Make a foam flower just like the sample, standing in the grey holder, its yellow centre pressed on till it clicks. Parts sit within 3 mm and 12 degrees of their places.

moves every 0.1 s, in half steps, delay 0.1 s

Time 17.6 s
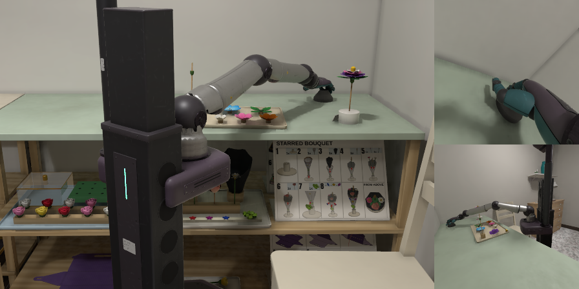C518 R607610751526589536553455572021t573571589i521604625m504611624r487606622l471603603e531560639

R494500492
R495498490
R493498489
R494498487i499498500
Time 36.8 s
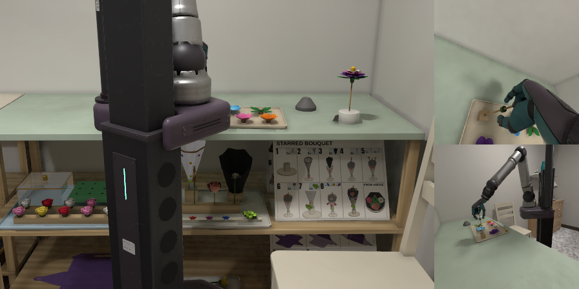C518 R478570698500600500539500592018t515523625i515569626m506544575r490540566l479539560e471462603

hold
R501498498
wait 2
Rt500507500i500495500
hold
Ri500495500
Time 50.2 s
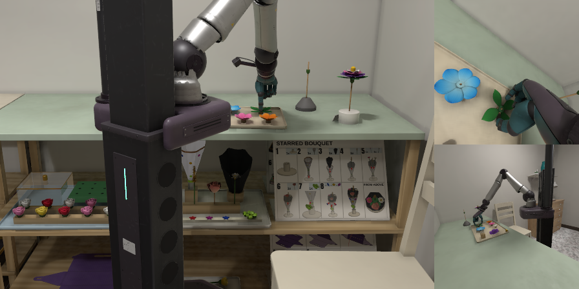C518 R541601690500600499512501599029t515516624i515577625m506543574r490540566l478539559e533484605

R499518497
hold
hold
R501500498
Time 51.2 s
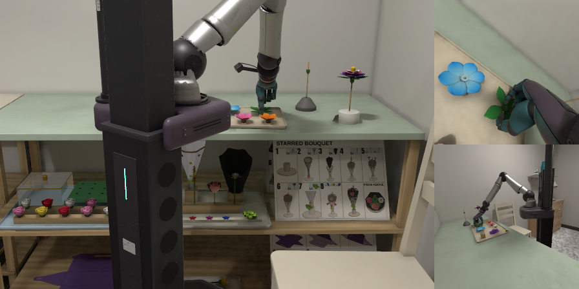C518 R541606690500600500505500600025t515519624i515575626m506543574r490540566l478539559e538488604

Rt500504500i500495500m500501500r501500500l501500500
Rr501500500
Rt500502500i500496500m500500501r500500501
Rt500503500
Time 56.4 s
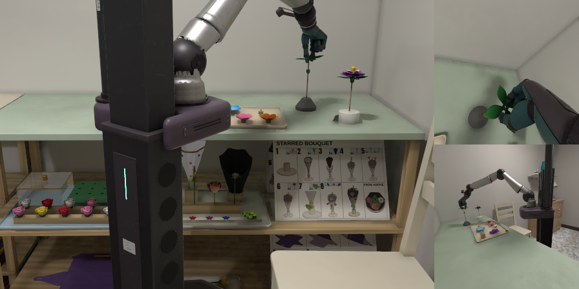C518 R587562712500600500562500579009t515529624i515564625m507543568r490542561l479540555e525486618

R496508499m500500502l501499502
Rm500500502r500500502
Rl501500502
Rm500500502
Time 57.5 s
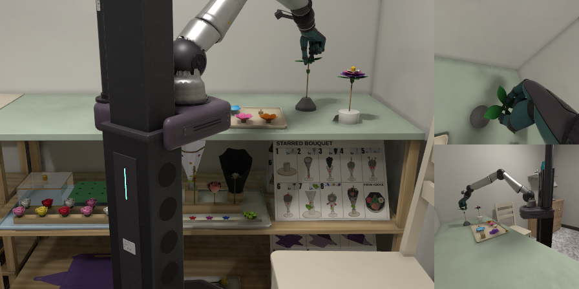C518 R586564713500600500562500579011t515528624i515565625m507543572r490541564l479539558e525486618

R501518498
R501522498t500499500m499500502r500500502l500500502
R499526497
Rm500500502
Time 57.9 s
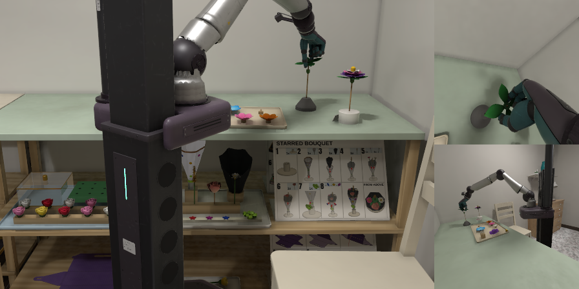C518 R587567713500600500562500579012t515527624i516566625m507543573r490541564l479539558e525487619

R499510497i499501500
hold
hold
hold
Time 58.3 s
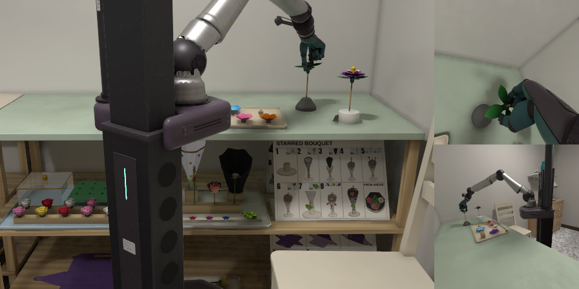C518 R586570713500600500562500579013t515527624i515567625m507543574r490541566l479539560e526487619

hold
R499502497
R499508497
R499512497
R499514497
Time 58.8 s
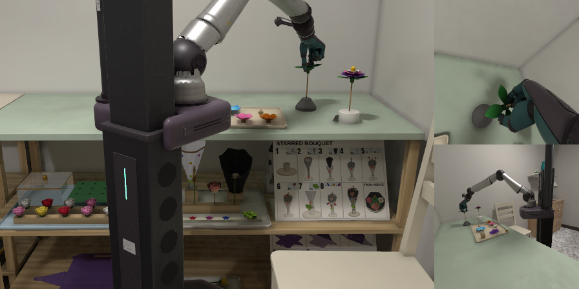C518 R586570713500600500562500579013t515527624i515567625m507543574r490541566l479539560e526487619

hold
hold
hold
hold
Rt500488500i500512500
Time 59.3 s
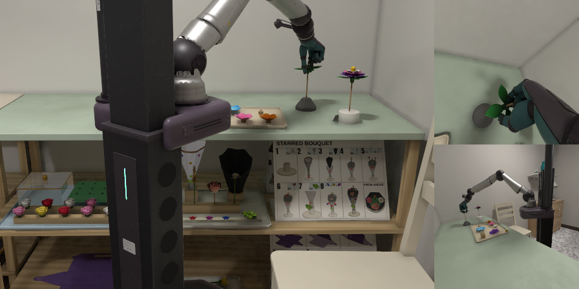C518 R586572713500600500562500579013t515527624i515567625m507543574r490541566l479539560e526488620

Rt500476500i500524500
Rt500474500i500526500
hold
hold
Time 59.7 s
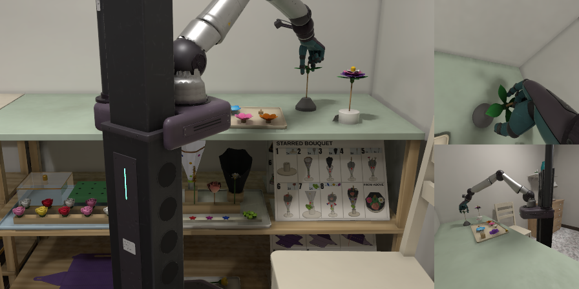C518 R586572713500600500562500579044t514507625i515588626m507543574r490541566l479539560e526488620

hold
hold
R501496498
hold
R501492498
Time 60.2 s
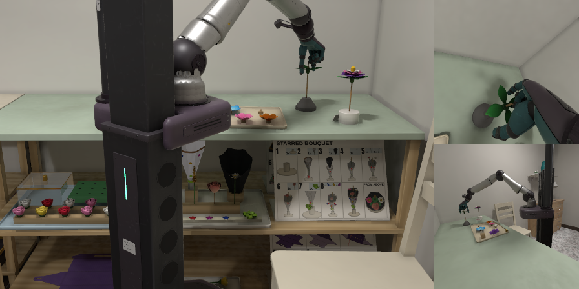C518 R586572713500600500562500579055t514499624i515595625m507543574r490541566l479539560e526488620

R499486497
R499474497
R499462497
R499450497
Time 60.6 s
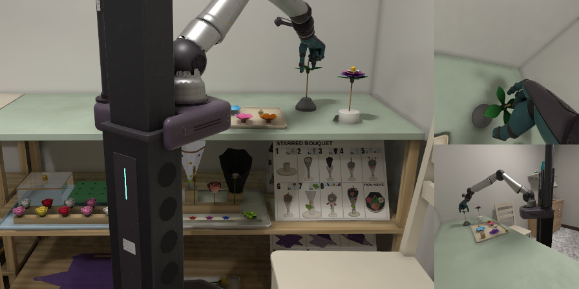C518 R586570713500600500562500579055t514499624i515595625m507543574r490541566l479539560e526487620

R497444497
R493438496500502500500
R473444487500504500500
R438456476500508500500
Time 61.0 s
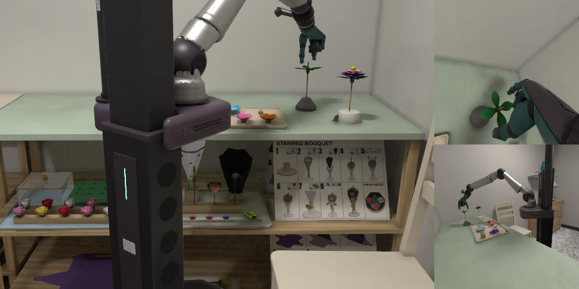C518 R586562712500600500562500578055t514499624i515595625m507543575r490541566l479539560e524485618

R407478464499512502500
R386498455499514502500
R377518452499518502500
R377528450497520501500
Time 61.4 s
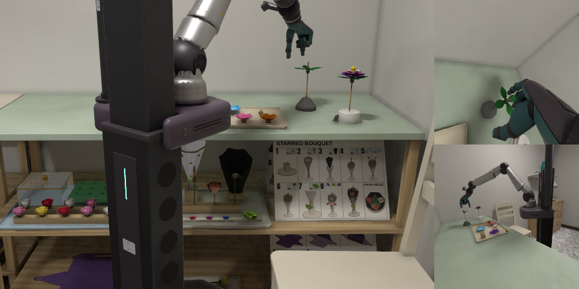C518 R571557707500600500567500574055t514499624i515595625m507543575r490541566l479539560e514475614

R377534452497522501500
R379538450497522501500
R379542452499522502500
R379544450499524502500
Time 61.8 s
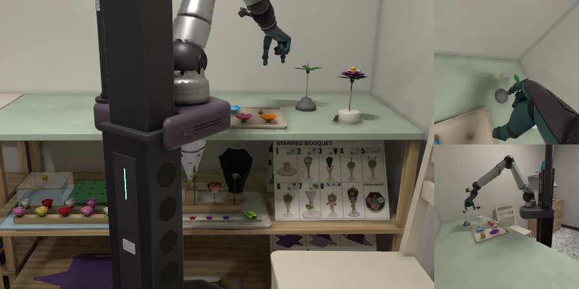C518 R550563699499600499576501565055t514499624i515595625m507543575r490541566l479539560e497468612

R379546452499524502500
R381548451497526501500
R381548453497526501500
R383550452497526501500e429500498
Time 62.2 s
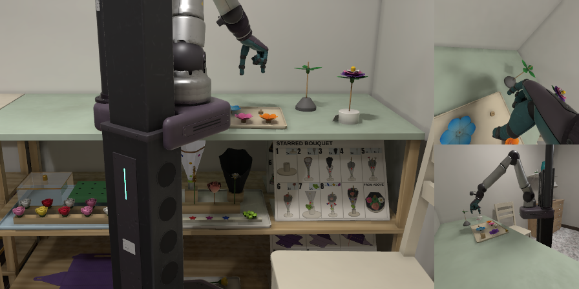C518 R530571692498600499584502554055t514499624i515595625m507543575r490541566l479539560e482465611

R383550454499524502500
R383552452499524502500
R383554454499522502500
R384556454499522502500
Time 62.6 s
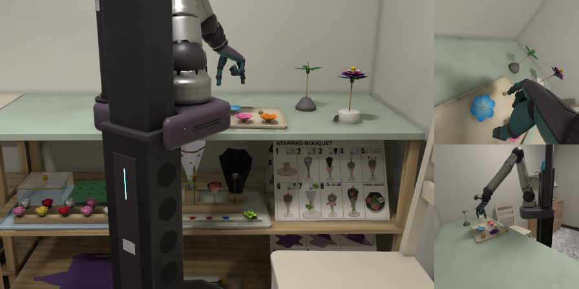C518 R511580685497600499591503542055t514499624i515595625m507543575r490541566l479539560e470465610

R386556455499520502500
R392558457499518502500
R402554460498514499500
R418550467498510499500
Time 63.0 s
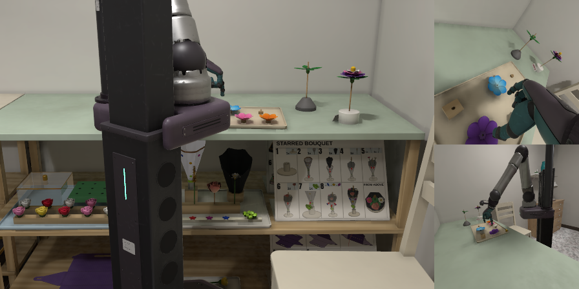C518 R492589678496600499595504531055t514499624i515595625m507543575r490541566l479539560e459468611

R439540474
R460532481499504502500
R476522488
hold
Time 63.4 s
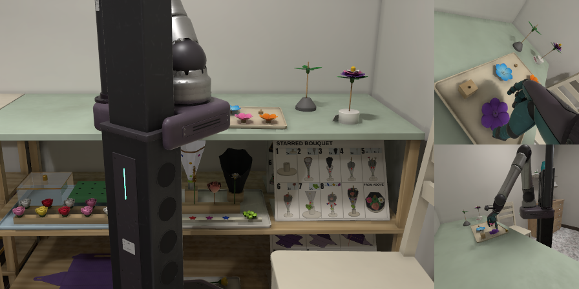C518 R482596674497600499596504527055t514499624i515595625m507543575r490541566l479539560e451471613

R495504496
hold
hold
hold
R501508498
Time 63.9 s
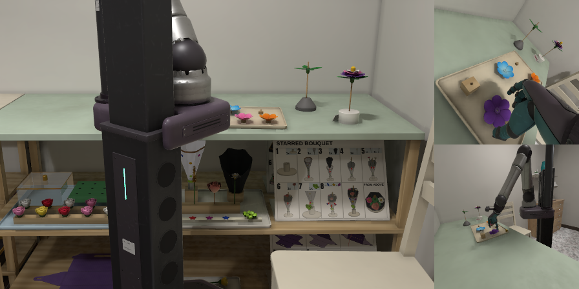C518 R481597673496600499596504527055t514499624i515595625m507543575r490541566l479539560e450472613

R503518497
R503530497501498498500
R503534497
R501534498
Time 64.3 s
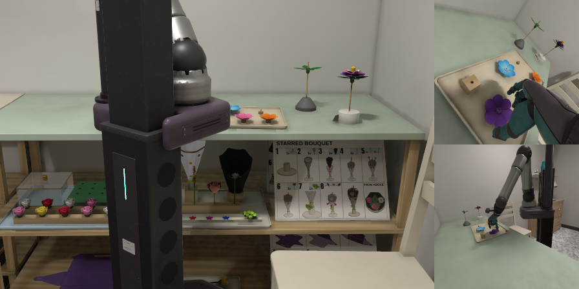C518 R481600673496600499596504527055t514499624i515595625m507543575r490541566l479539560e449474615

R501528498
R501522498
R501514498
hold
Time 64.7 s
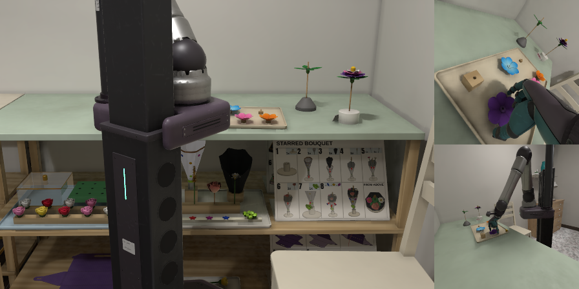C518 R481605673497600499596503528055t514499624i515595625m507543575r490541566l479539560e446477618

R501502498
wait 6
Rt500511500i500488500
Rt500503500i500497500m500500499r500500499l500500499
Rt500502500i500497500m500500498r500500498l500500498
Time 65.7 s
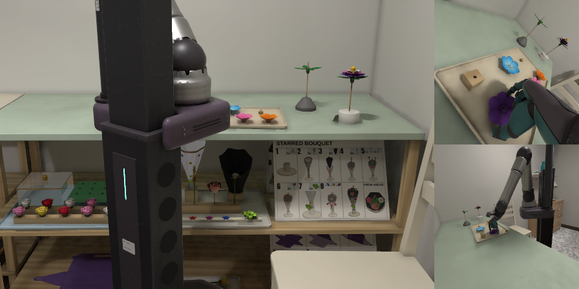C518 R481606673497600499596503528053t515501625i515593625m507543575r490541566l479539560e445478619

Rt501502500i501498500m500500497
Rr500500498l501500498
Rm500500498
Rt500503500i500497500
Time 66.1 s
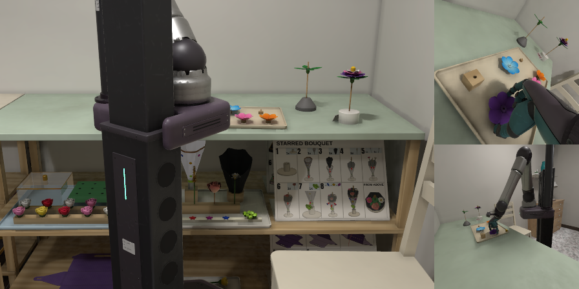C518 R481606673497600499596503528046t515505625i515589625m507543572r490541564l478539558e445478619

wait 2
Ri500497500
Ri500498500
Rt500501500i500499500
Rt500499500i500501500
Rt500496500i500504500
Rt500494500i500506500
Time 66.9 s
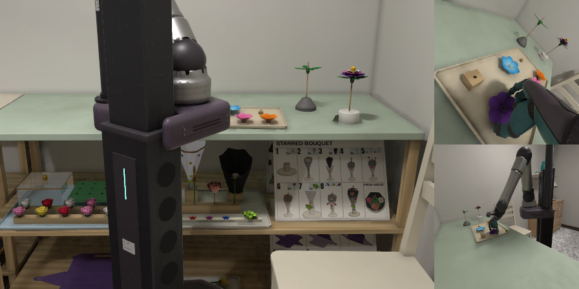C518 R481606673497600499596503528045t515506624i515588625m507543571r490541563l479539557e445478619

Rt500494500i500508500m500500502r500500501l500500501
Ri500505500r500500502l500500502
Ri500501500m500500503
Rr500500502
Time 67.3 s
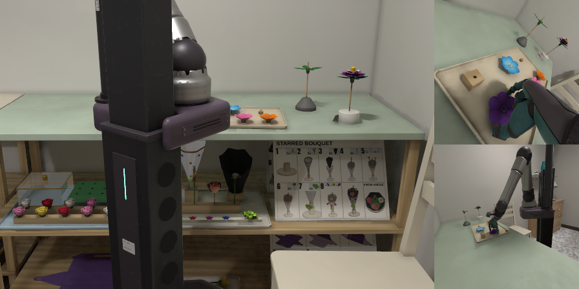C518 R481606673497600499596503528056t515499624i515596625m507543572r490541565l479539558e445478619

hold
hold
R501498498501502498500
R501500498501502496500
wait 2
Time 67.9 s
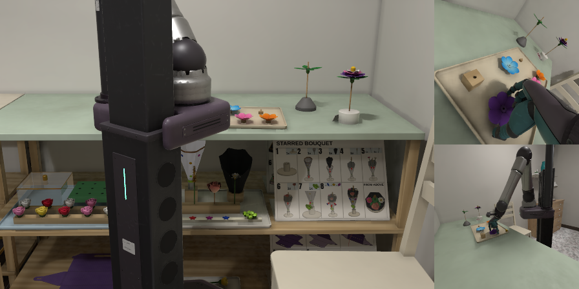C518 R481606673498600499596503527055t515499624i515595625m507543574r490540566l479539559e445478619

hold
Rt500505500i500493500
Rt500501500i500497500
Rt500503500i500497500m500500499r500500499l500500499
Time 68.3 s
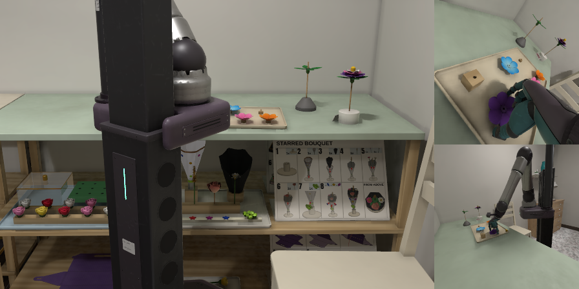C518 R481606673499600499596502527051t515501625i515592625m507543574r490540566l479539559e444479619

Rt500504500i500494500m499500500r499500500l500500501
Ri500494500
Rt500504500i500494500m500500501r500500501l500500501
Rt499500500i500499500
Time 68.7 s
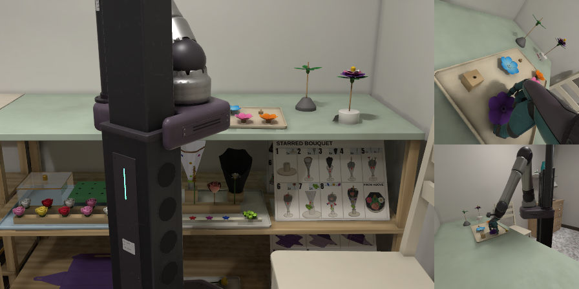C518 R481606673499600499596501527046t515504625i515587625m506543574r490540566l479539560e444479619

Rt500502500i500497500m500500499r500500499l500500499
Rm500500498r500500498l501500498
Rm500500497r500500497
Rt500503500i500497500l501500498
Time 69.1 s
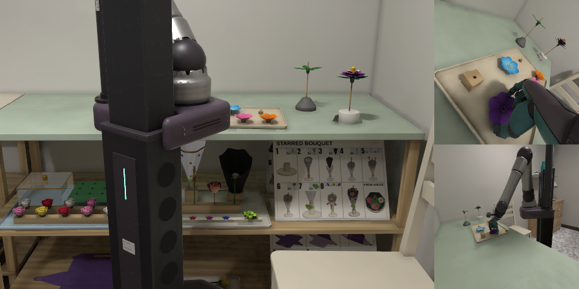C518 R481606673499600499596501527045t515505624i515587625m506543572r490540565l479539558e444479619

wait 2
Ri500497500m500500499
R503496497
R503490497
R503480499
R501472498
